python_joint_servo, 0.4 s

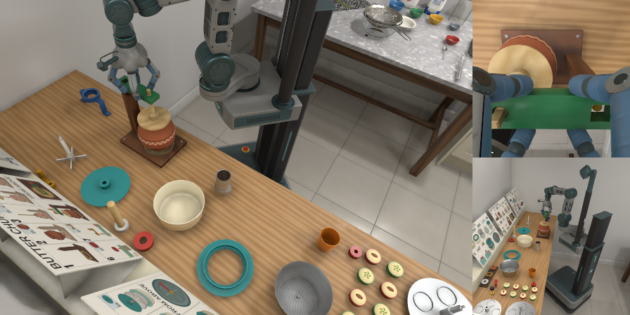R joints -36 32 -12 120 0 72 98, 456 116 262, 0 0 -100, -7 -100 0, 60, tips 0 -39 157, 39 0 157, 0 39 157, -39 0 157. Torso joints 583. Base. Camera 403 948 921, -22 -58 -79, -96 27 7
arm.servo_j([-0.632, 0.563, -0.215, 2.102, 0.002, 1.254, 1.709])
arm.gripper.move(0.060)
arm.move_thumb(0.000, -0.039, 0.157)
arm.move_index(0.039, 0.000, 0.157)
arm.move_middle(0.000, 0.039, 0.157)
arm.move_ring(-0.039, 0.000, 0.157)
torso.move(0.583)
base.move(0.000, 0.000, 0.000)

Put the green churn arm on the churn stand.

arm.servo_j([-0.632, 0.566, -0.207, 2.133, 0.001, 1.215, 1.707])
arm.gripper.move(0.045)
arm.move_thumb(0.000, -0.029, 0.154)
arm.move_index(0.019, 0.001, 0.150)
arm.move_middle(0.000, 0.019, 0.150)
arm.move_ring(-0.019, 0.001, 0.150)
